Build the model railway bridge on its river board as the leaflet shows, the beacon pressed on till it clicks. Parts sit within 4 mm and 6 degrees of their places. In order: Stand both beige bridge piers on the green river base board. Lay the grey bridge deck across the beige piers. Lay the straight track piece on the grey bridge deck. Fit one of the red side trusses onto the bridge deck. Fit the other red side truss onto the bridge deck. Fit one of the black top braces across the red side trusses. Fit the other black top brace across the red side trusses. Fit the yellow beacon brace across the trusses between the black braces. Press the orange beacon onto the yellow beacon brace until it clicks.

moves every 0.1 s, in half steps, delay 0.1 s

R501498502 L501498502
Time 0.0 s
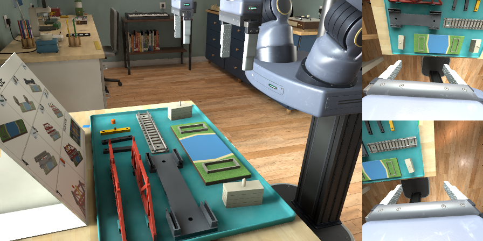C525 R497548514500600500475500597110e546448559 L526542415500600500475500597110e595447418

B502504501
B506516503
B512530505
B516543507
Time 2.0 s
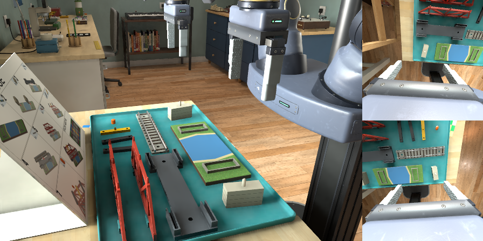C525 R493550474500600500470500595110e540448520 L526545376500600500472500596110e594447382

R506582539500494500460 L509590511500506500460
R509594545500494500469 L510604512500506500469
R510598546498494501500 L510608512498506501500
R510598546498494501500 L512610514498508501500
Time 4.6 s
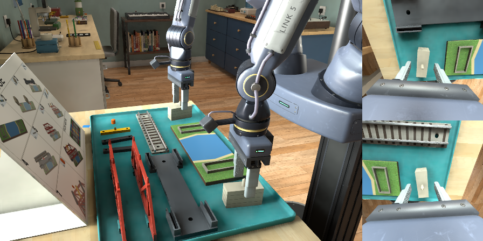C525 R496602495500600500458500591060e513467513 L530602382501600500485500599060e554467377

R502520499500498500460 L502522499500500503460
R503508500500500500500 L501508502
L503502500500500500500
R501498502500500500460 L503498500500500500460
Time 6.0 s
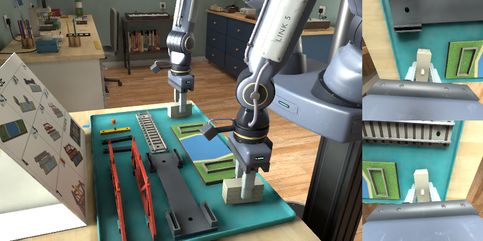C525 R496603494500600500459500591029e511469510 L530603382500600500484500599029e551469378

R532472413500508500500 L479472590500492500500
R534488404500508500500 L477488600500492500500
R532502411500508500500 L479502593500492500500
R528506424498508501500 L482506578500492500500
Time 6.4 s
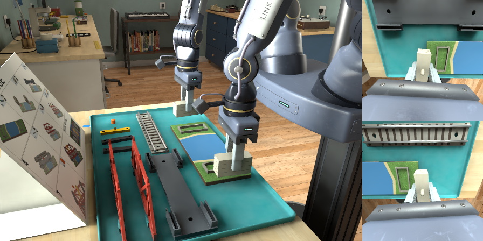C525 R502597477500600500465500594029e517464497 L525597399500600500478500598029e549464391

R520510449498506501500 L488510551501494502500
R512512471498506501500 L494512531501494502500
R505510488 L499510514
R503506497500504500500 L500506506500496500500
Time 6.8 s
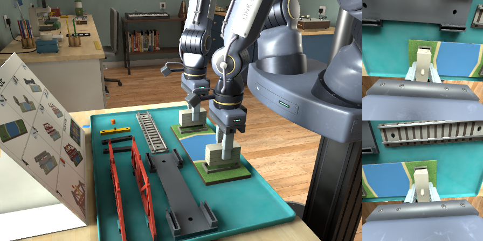C525 R506599465499600500469500595029e519466486 L522599411500600500473500596029e544466402

hold
hold
hold
R500502500 L502502499
R500506500 L502506499
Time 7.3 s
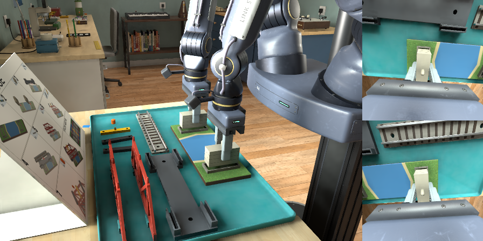C525 R506600465499600500471500596029e519466484 L522600412500600500471500596029e543467403

R501510502 L500510500
R501510502 L500510500
R501510502 L503512500
R500510500 L502510499
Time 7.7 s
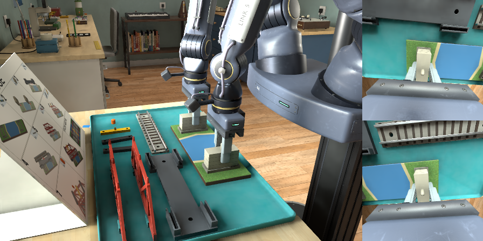C525 R506602465499600500471500596029e518468483 L522602412500600500471500596029e542468403

R501506502 L501506502
hold
hold
R501500502500500500500
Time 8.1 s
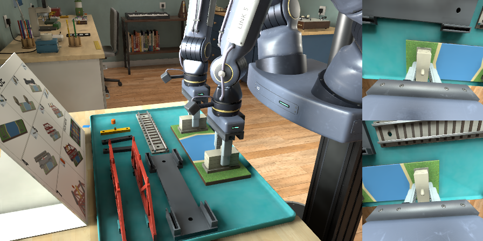C525 R506603465499600500471500596029e517469482 L522604412500600500471500596029e541469404

R501500502500500500517 L501500502500500500517
hold
hold
hold
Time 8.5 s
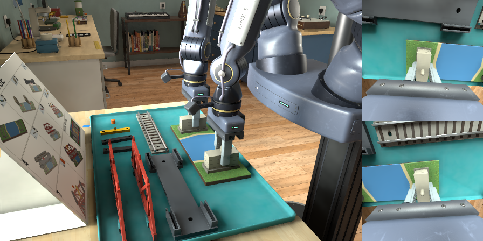C525 R506603465500600500471500596029e517469483 L522604412500600500471500596029e541469403

hold
L502500499
hold
hold
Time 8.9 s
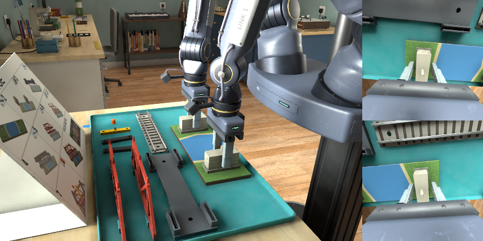C525 R506604465500600500471500596046e517469483 L522604412500600500471500596046e541469403

hold
R502484499 L501484502
R502468499500498500500 L501468502500502500500
R500454500500490500500e510472544 L500454500500510500500e534470472
R498452501500480500530e510472552 L497452497500520500534
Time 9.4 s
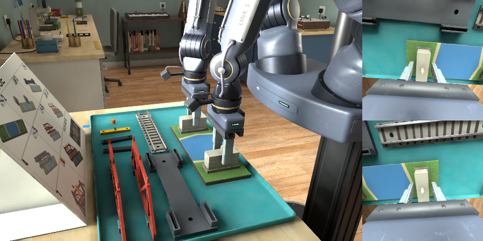C525 R506600465499600500471500596046e519467485 L522601412500600500472500596046e543467402

R493456501500470500500e507478549 L492456494500530500500
R490464501500464500500 L489464493500536500500
R483472501500462500500 L485472489500538500500
R478478502500462500500 L481478487500540500500
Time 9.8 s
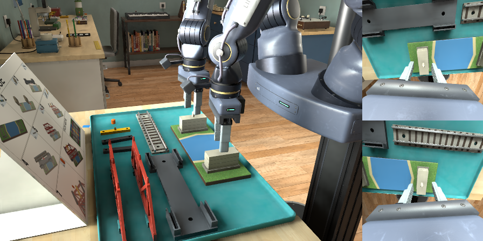C525 R505591465499600500452500588056e520462495 L520592411500600500492500600046e550462395

R473484502500460500500 L479482484500540500500
R473488502500460500500 L476484484500540500500
R470492502500462500500 L476488484500538500500
R470496502500460500500 L475490482500538500500
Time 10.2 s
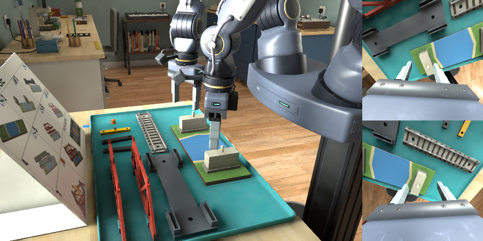C525 R499588465500600500429500570076e518462502 L516588408500600500521500598063e553463388

R469500503500460500500 L475494482500540500500
R470502502500460500500 L475496482500540500500
R470504502500462500500 L475496482500540500500
R471506503500462500500 L475498482500538500500
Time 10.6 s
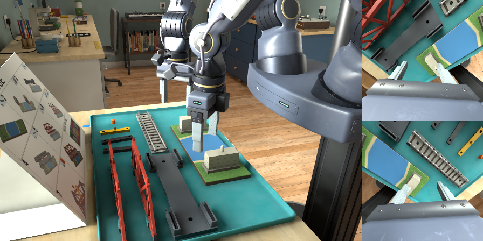C525 R492588465500600500412500547076e514466506 L510586404500600500548500588080e552465383

R470506502500460500500 L475498482498538501500
R470506502500460500500 L475498482500538503500
R471506503500462500500 L473500483501538502500
R471508503500462500500 L473500481500540500500
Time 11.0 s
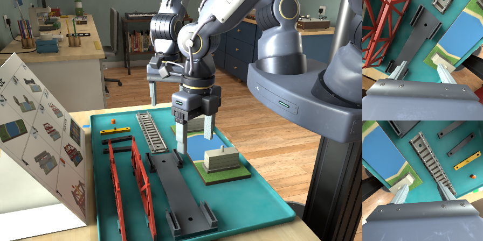C525 R485589466501600500402501519076e510470510 L504586400500600500571500570080e552469378

R470508502500462503500 L473500481500540500500
R469506503500462503500 L475500482500538500500
R471506503500464500500 L476502484500536500500
R471508503500466500500 L476504484498534501500
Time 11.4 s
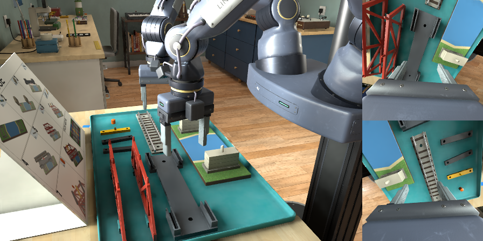C525 R479591466500600500400500491076e507475512 L498586396500600500588500547080e550473374

R474506501500476500500 L481508487498524501500
R480504501500486500500 L488510492500514500500
R490502501 L495506497
hold
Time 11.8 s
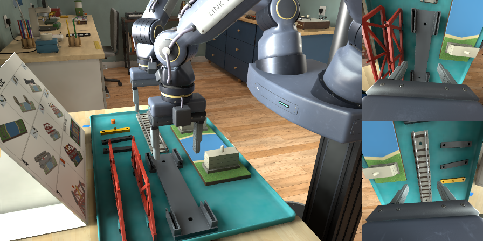C525 R473593466501600500404501472076e504479514 L494588393500600500596500529080e548477372

R501498502
hold
R501498502500498500500 L503502500
L503516500500502500500
L503536500
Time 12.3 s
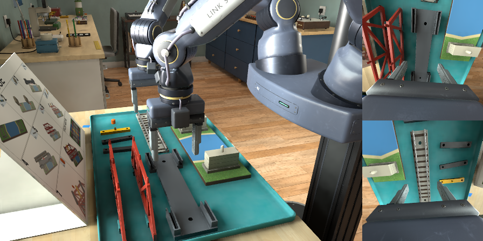C525 R472593467501600500404501471076e503480514 L493589393500600500596500529080e548478371

L500562500
L500578500
L503578500
L503562500500500503460
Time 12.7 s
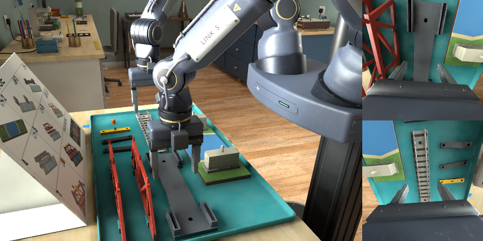C525 R472593467501600500404501471076e503480514 L493603392501600500596499528080e542485372

L503538500500500503460
L500520500500500500460
L500508500
hold
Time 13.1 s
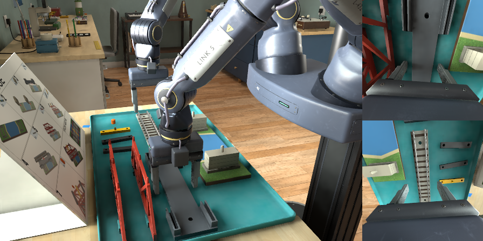C525 R472593467501600500404501471076e503480514 L493611392500600500596500528079e539491372

L503498500498500501460
L503498500498500501460
L503498500500500500490
L501498502500500500490
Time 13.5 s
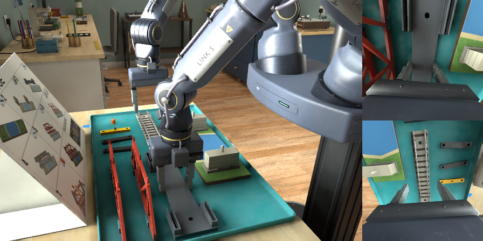C525 R472593467501600500404501471076e503480514 L493611392500600500596500528053e538491372

L500498500500500500490
hold
hold
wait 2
L501482502
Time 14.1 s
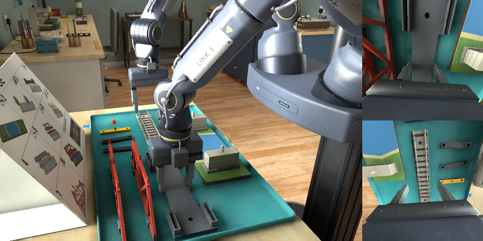C525 R472593467501600500404501471076e503480514 L493611392500600500596500528053e538491372

L503464503
L507442515
L516428528
L525428552e524448516
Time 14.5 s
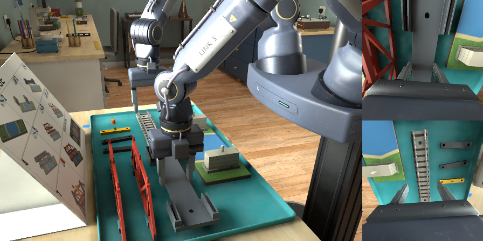C525 R472593467501600500404501471076e503480514 L494604393500600500596500528053e541486373

L533442571500500500500
L539456584
L542466590
L543472592
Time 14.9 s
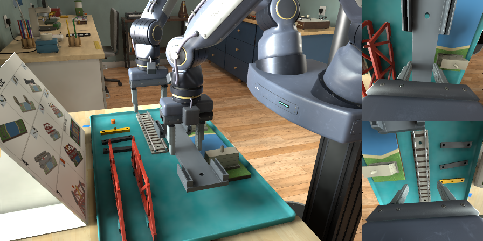C525 R472593467501600500404501471076e503480514 L500592407500600500596500528053e545476379

L542474590
L545478591
L541484583
L535500570
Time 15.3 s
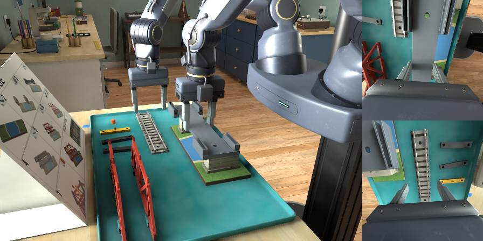C525 R472593467501600500404501471076e503480514 L509587427500600500596500528053e545469390

L525514552
R502500499 L514522530
L506520510
L503514500
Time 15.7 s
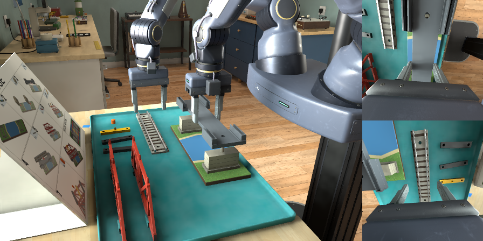C525 R472593467501600500404501471076e503480514 L514589438500600500596500528053e542469399

hold
L502500499
hold
hold
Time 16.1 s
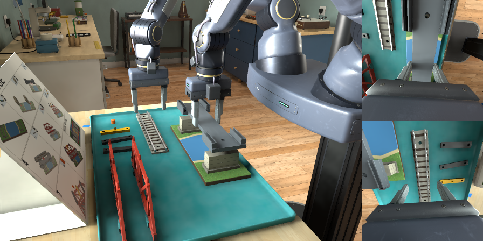C525 R472593467501600500404501471076e503480514 L514591438500600500596500528053e541470399

hold
L502500499
L502504499
L502510499
L503512500
L503514500
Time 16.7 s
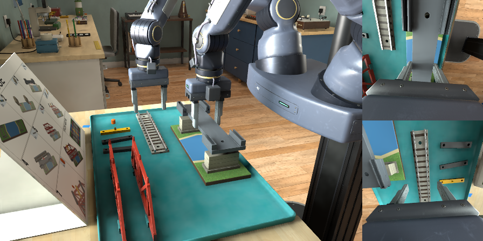C525 R472593467501600500404501471076e503480514 L514592438500600500596500528053e540471399

L503514500
L502514499
L500512500
L501508502
